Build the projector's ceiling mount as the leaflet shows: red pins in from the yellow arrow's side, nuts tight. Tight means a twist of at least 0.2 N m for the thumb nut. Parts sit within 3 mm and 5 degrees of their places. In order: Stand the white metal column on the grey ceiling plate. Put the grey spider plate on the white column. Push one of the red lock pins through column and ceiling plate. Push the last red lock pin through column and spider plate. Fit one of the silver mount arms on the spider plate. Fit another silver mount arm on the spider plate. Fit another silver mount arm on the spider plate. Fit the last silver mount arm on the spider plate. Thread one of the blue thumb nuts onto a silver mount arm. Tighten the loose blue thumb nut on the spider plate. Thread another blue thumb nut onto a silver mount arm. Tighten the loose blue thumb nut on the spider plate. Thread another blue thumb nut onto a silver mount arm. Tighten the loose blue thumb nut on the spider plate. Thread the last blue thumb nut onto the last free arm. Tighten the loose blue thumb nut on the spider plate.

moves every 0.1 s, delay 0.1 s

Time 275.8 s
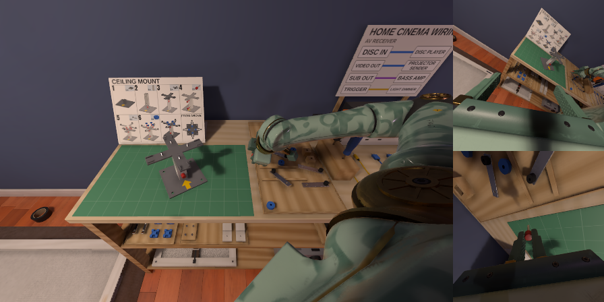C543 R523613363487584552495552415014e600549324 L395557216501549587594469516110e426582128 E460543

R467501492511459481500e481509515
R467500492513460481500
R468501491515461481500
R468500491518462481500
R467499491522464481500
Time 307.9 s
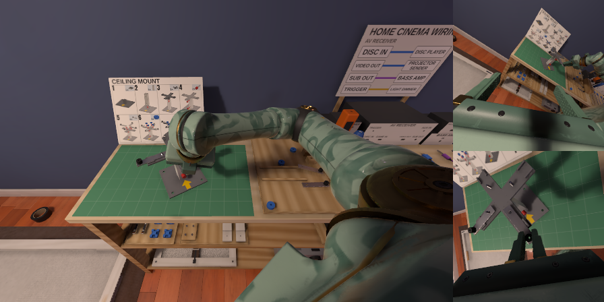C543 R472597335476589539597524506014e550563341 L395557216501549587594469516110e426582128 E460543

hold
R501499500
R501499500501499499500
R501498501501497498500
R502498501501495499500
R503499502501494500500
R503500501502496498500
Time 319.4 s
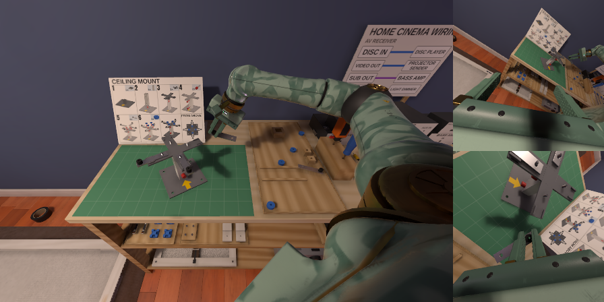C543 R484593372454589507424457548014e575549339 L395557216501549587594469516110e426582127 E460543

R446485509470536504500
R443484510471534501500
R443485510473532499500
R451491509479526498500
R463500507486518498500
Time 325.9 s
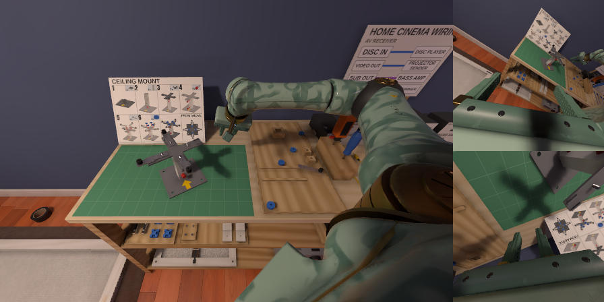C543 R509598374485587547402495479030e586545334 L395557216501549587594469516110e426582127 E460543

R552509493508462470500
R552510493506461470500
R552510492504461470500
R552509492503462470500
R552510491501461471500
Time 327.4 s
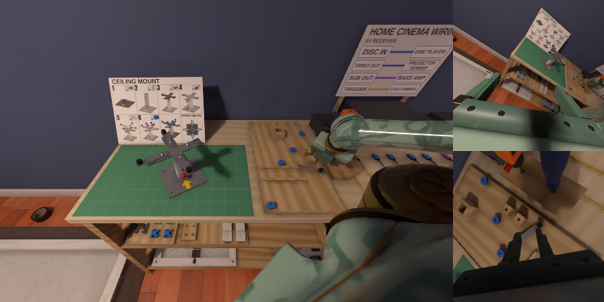C543 R594616360520588543579511440030e623538285 L395557216501549587594469516110e426582128 E460543

R509517498
R502510499
R500503500500500500500
R500500500
hold
hold
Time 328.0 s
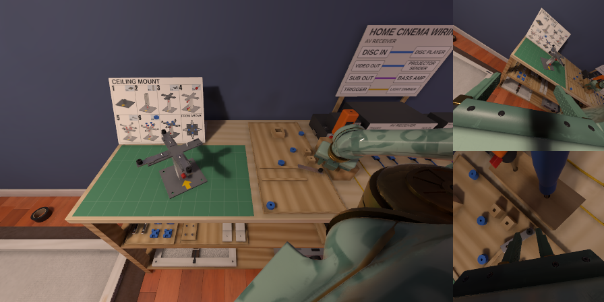C543 R596622359522588543582508443030e623538286 L395557216501549587594469516110e426582128 E460543

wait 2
R501504502
R501509503
R502514505
R502518506
R502516505e497508509
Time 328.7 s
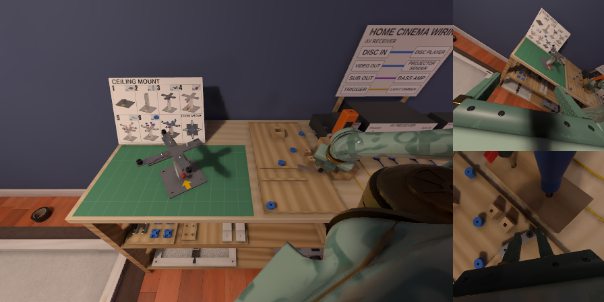C543 R597627361522588543582508443030e622539290 L395557216501549587594469516110e426582128 E460543

R501511503
R501505501
hold
hold
R500500500500500500470
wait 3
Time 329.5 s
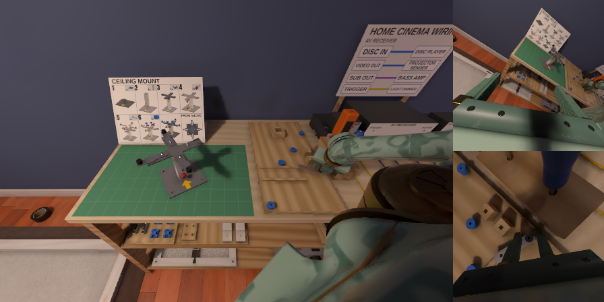C543 R597630362522588543582508443030e621541291 L395557216501549587594469516110e426582127 E460543

hold
hold
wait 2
R500499500
R500495500
R500490499
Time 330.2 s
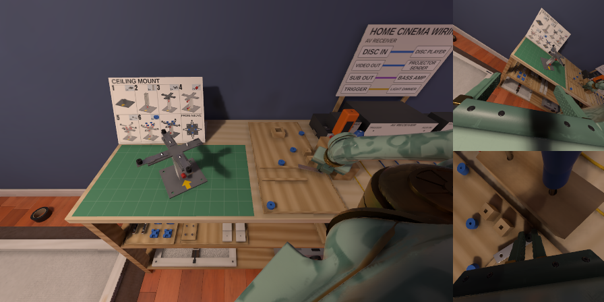C543 R597630362522588543582508443014e622540291 L395557216501549587594469516110e426582127 E460543

R500483499
R500478500
R500481500
R500487500
R500493500
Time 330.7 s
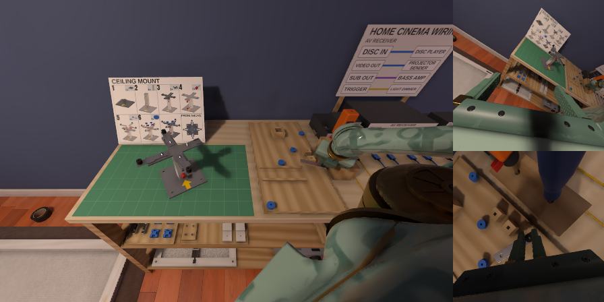C543 R597621362522588543582508443014e623537287 L395557216501549587594469516110e426582128 E460543

hold
hold
hold
R495498501500499500500
R487496501500498500500e499504504
R476493502500497500500e497505510
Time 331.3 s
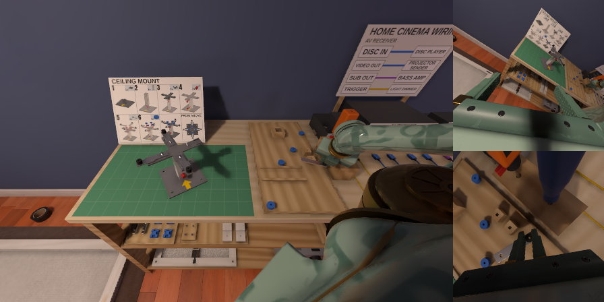C543 R595619362521588543582508444014e622538288 L395557216501549587594469516110e426582127 E460543

R465489504500496500500e494504518
R453485505499493499500e491503526
R443482506499489499500e487505532
R437481506500487499500e484508535
R434480507500486499500
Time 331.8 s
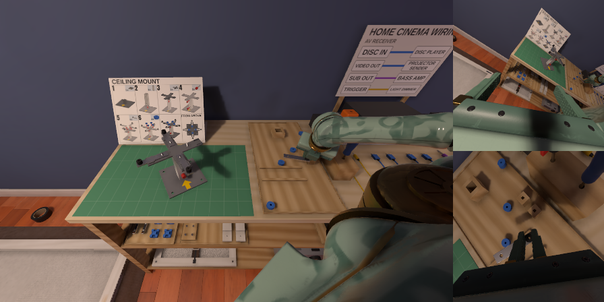C543 R569612365515588545590506457014e617541302 L395558216501549587594469516110e426582128 E460543

R433480507500484498500
R433480507500483498500
R433480506501483498500
R433480506501483499500
R433479507501483499500
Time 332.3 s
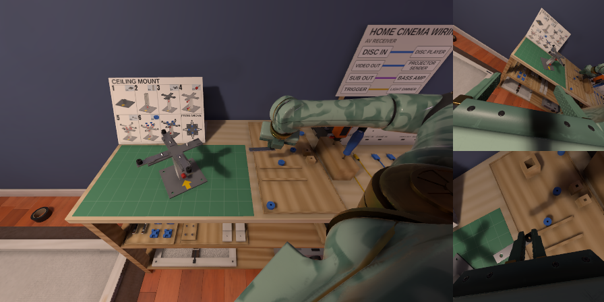C543 R537602368506587548598503483014e600545324 L395557216501549587594469516110e426582127 E460543

R434479507501484499500
R434479507501485499500e450498531
R434479506501485499500
R435479506502487499500
R439482506502489499500
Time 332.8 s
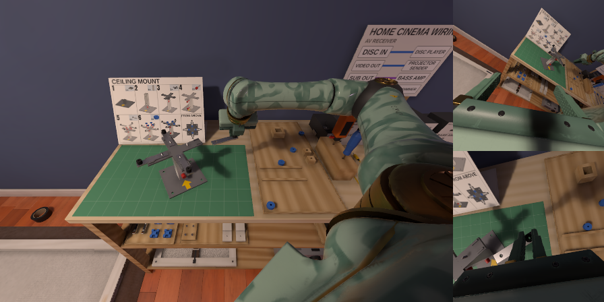C543 R498591373494587549599500513014e573544340 L395557216501549587594469516110e426582127 E460543

R449491504501492500500
R462500503501494501500
R479508502
R493511501
R500508501500500500500
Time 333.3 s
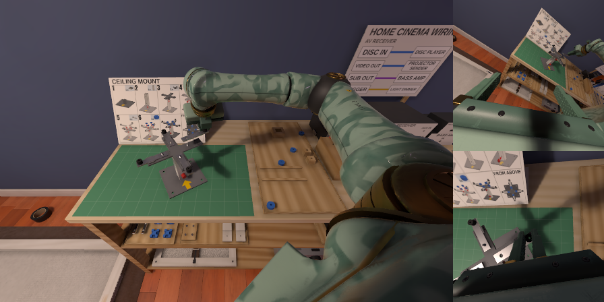C543 R480591374489586549598500522014e558546343 L395557216501549587594469516110e426582127 E460543

hold
hold
hold
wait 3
R501500499
R501501498501502500500
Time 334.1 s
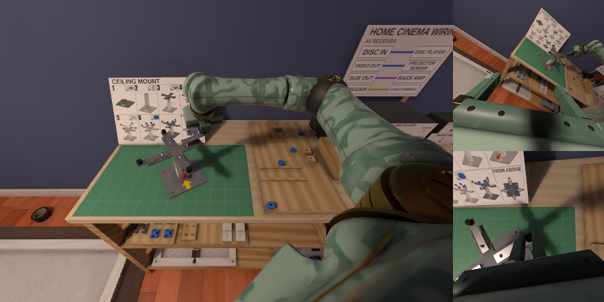C543 R481592374489586549598499522014e559546343 L395557216501549587594469516110e426582128 E460543

R502502497501503500500
R502502497501503500500
R502503498501502499500
R501505498
R500505499
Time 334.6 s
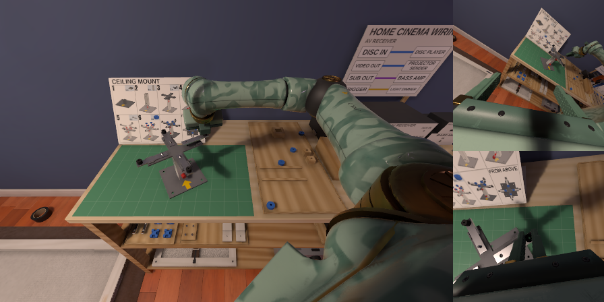C543 R481594373492585551598498518014e558546343 L395557216501549587594469516110e426582128 E460543

R500505500
R501506500
R500500500500500500500
hold
hold
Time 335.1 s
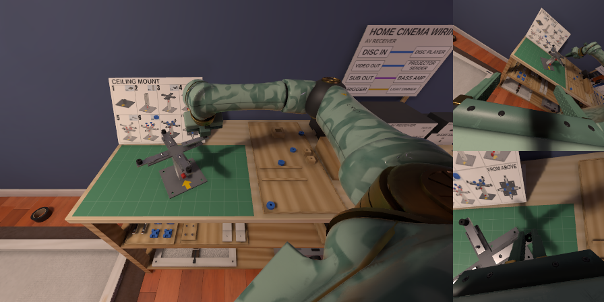C543 R481595373491586551598499518014e558547343 L395557216501549587594469516110e426582127 E460543

hold
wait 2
R501499499
R501496499
R500493500
R500492500
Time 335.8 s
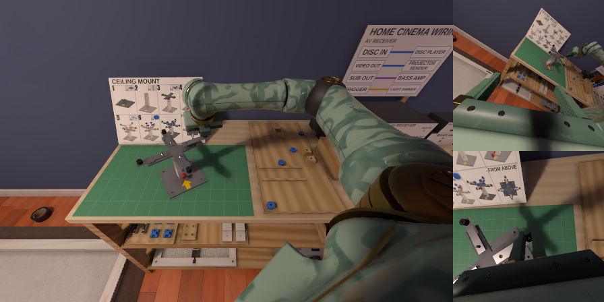C543 R481593373492585551598499518014e558546343 L395557216501549587594469516110e426582128 E460543

R500493500
R501495500
hold
hold
hold
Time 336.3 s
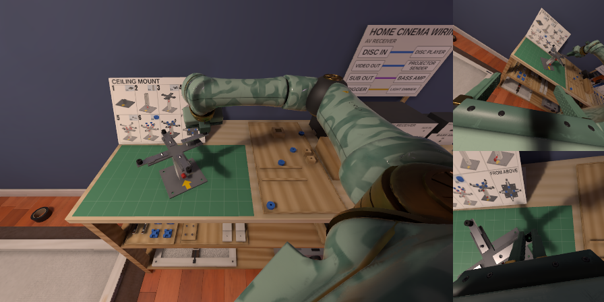C543 R481591373492585551598499518014e558545343 L395557216501549587594469516110e426582128 E460543

hold
R500499499
hold
hold
R500500500
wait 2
R500501500499500499500
R500503500498501498500
R500504500498501498500
R500504500498500498500
R501505500498500499500
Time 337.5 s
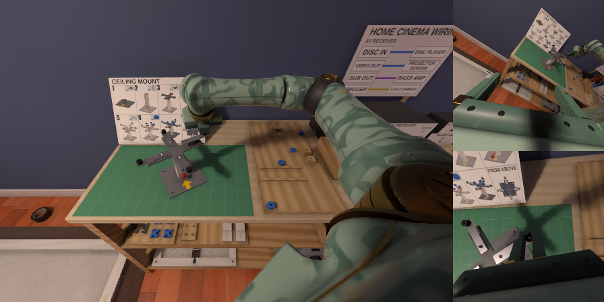C543 R481593373494587549598497517014e556546344 L395557216501549587594469516110e426582127 E460543

R501505500
R500505500
R500505500
R500505500
R500499500
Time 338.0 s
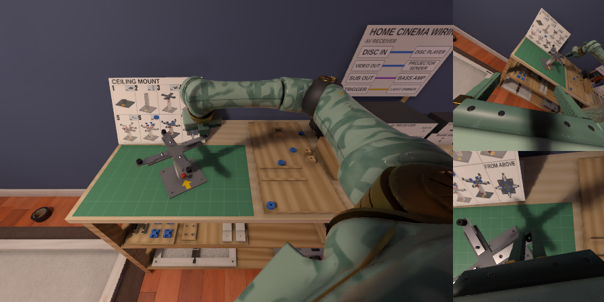C543 R481595374494588548598497517014e556547344 L395557216501549587594469516110e426582128 E460543

hold
hold
hold
hold
hold
R501496500
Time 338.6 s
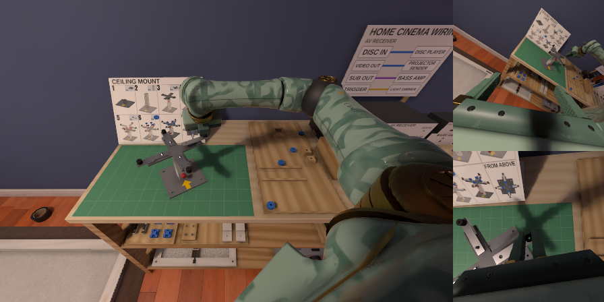C543 R481595373495588548598496517014e556546344 L395557216501549587594469516110e426582127 E460543

R501493499
R501491499
R500492500
R500495500
R500498500
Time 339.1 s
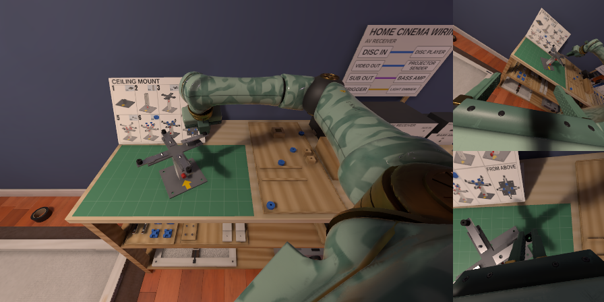C543 R481591373495588548598497517014e556545344 L395557216501549587594469516110e426582128 E460543

hold
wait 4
R501501500
R501502499
R501503499500500499500
R501504499
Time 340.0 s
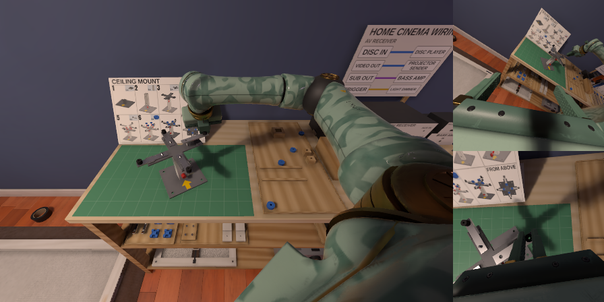C543 R481592373495588548598496517014e556545344 L395557216501549587594469516110e426582128 E460543

R500505500
R500505500
R500505500
R500504499
R500504499
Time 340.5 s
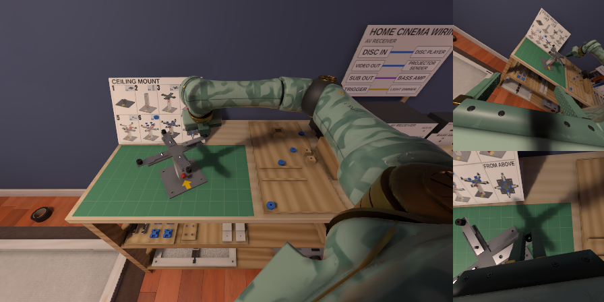C543 R481595373495588548598496517014e556546344 L395557216501549587594469516110e426582128 E460543

R500506499
R500499500500500500500
R500497500500500499500
hold
hold
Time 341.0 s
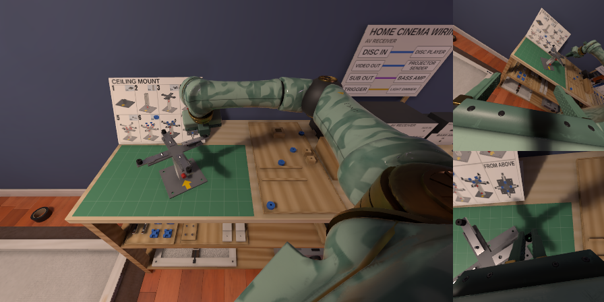C543 R481595373496588548598496517014e556546344 L395557216501549587594469516110e426582128 E460543

hold
hold
R501496500
R501493499
R500491499
R500492500
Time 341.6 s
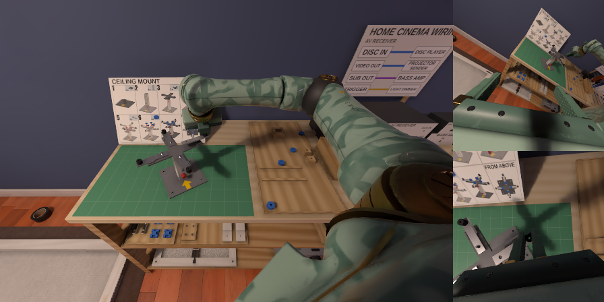C543 R481592373495588548598496517014e556545344 L395557216501549587594469516110e426582128 E460543

R500495500
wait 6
R500500500
R500502500
R500504500
R500505500
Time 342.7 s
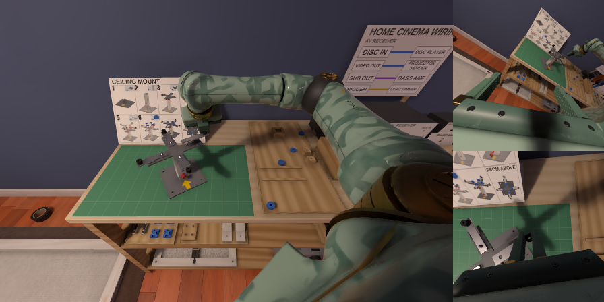C543 R481592373495588548598496517014e556545344 L395557216501549587594469516110e426582128 E460543

R501505500
R501504500
R500504500
R500505500
R500505500
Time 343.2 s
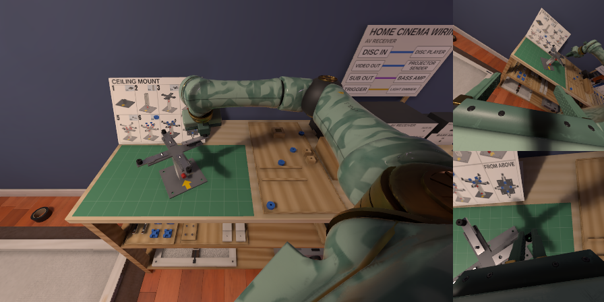C543 R481595373495588548598496517014e556547344 L395557216501549587594469516110e426582128 E460543

R500505500
R500500500500500500500
R500498500500500499500
hold
hold
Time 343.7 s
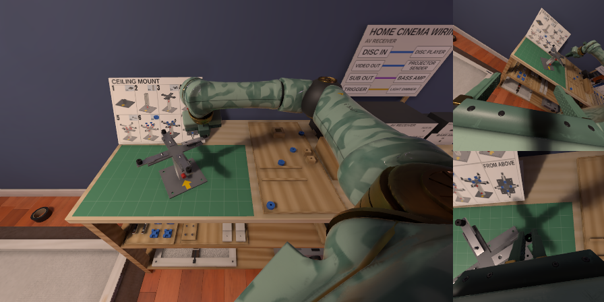C543 R481595373495588548598496517014e556547344 L395557216501549587594469516110e426582127 E460543

hold
hold
R501496499
R501493499
R500491499
R500491500
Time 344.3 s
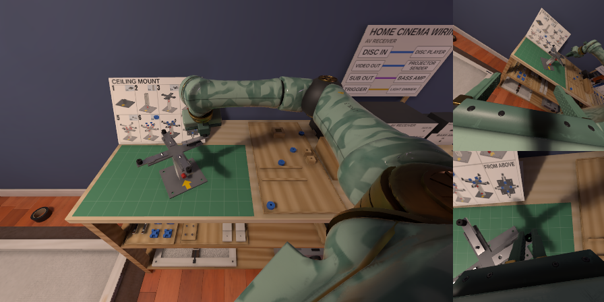C543 R481593373495588548598496517014e556546344 L395557216501549587594469516110e426582128 E460543

R500494500
hold
hold
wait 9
R500499501502500500500
R500500502505499501500
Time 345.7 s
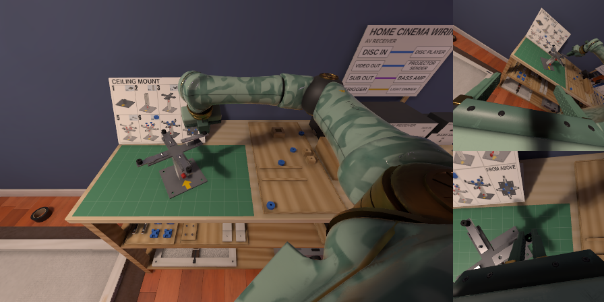C543 R481592373495588548598496517014e556545344 L395557216501549587594469516110e426582127 E460543

R500501502509499503500
R500501503512498504500
R500500503511498503500
R500500501508499502500
hold
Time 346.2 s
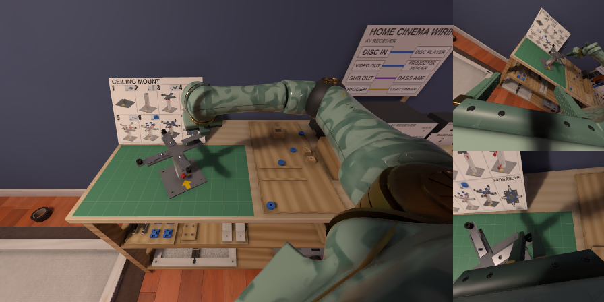C543 R481592375490577563598497519014e558548343 L395557216501549587594469516110e426582127 E460543

R500499500
hold
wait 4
R500500499
R501502499501500501500
R501504499
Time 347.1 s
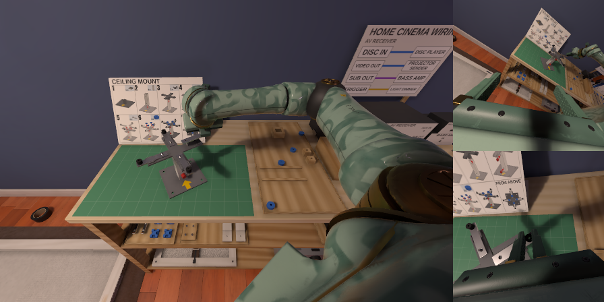C543 R481592375490576564598498519014e559548343 L395557216501549587594469516110e426582128 E460543

R501505500
R501506500
R500506500
R500505500
R500505499
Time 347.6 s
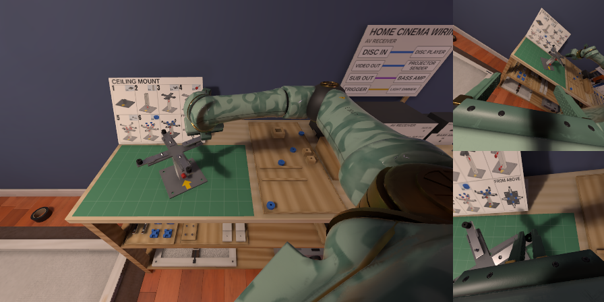C543 R481595375490576564598498519014e559550343 L395557216501549587594469516110e426582127 E460543

R500505499
R500504500
R501503500
R501503500
R501502500501499500500
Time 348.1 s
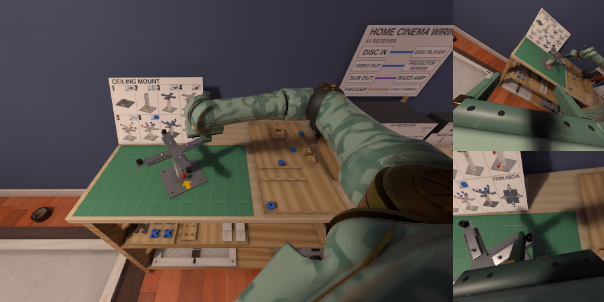C543 R481598375489576564598499519014e559551343 L395557216501549587594469516110e426582128 E460543

R500502500
hold
hold
R500500500500500500500
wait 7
R500500500500500500513
hold
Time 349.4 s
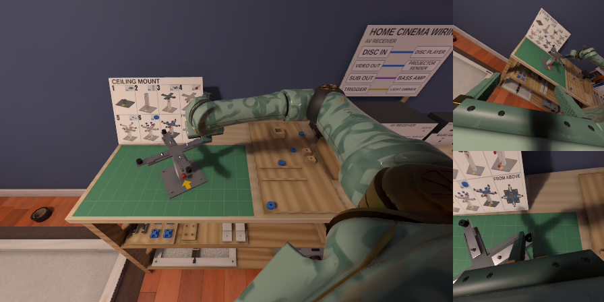C543 R481598375488576564598499520014e559551343 L395557216501549587594469516110e426582128 E460543

hold
hold
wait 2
R501494498
R503488497500500499500
R511481495497500499500
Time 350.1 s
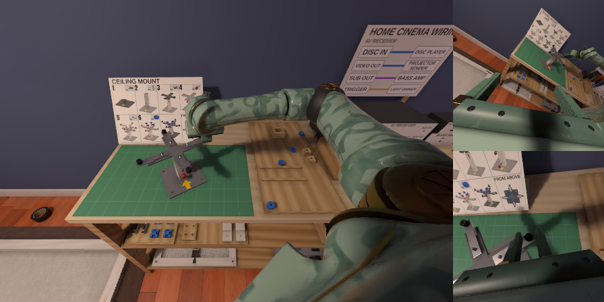C543 R482595374489576564598498520027e560550343 L395557216501549587594469516110e426582127 E460543

R521480493494499500509
R539493495489499501500
R554511498486499501511
R563521501488500500500
R566524503492502499500
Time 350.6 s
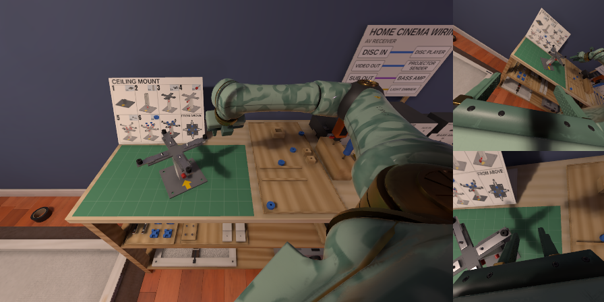C543 R503595372487586550598503521040e582547336 L395557216501549587594469516110e426582127 E460543

R566525503496505498500
R566525503497506496500
R567525503493507493500
R568525502487507492500
R565526499479506494500
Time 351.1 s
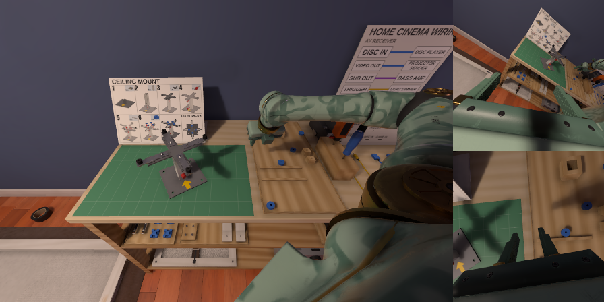C543 R542610374501593536599495510040e603545321 L395557216501549587594469516110e426582128 E460543

R560525497473505498500
R545526497474503501500
R528527497479502502500
R514523498487501501500
R505516499
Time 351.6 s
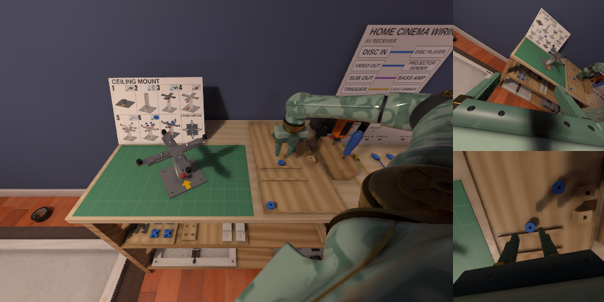C543 R560623372500600500600500506040e604545320 L395557216501549587594469516110e426582127 E460543

R501508499
hold
hold
R500499500
hold
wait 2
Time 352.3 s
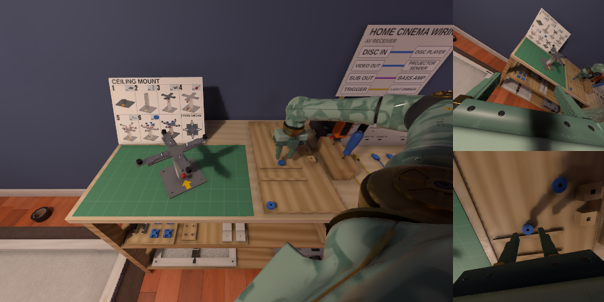C543 R560624372501600500600499506040e604545320 L395557216501549587594469516110e426582128 E460543

R500503500
R499508499
R499514499
R499518499
R500516500
R500510500
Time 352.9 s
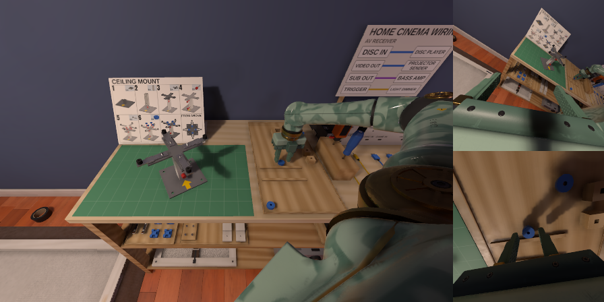C543 R559632372501600500600499506040e602547322 L395557216501549587594469516110e426582127 E460543

R500504500
R500501500
hold
R500500500500499500460
hold
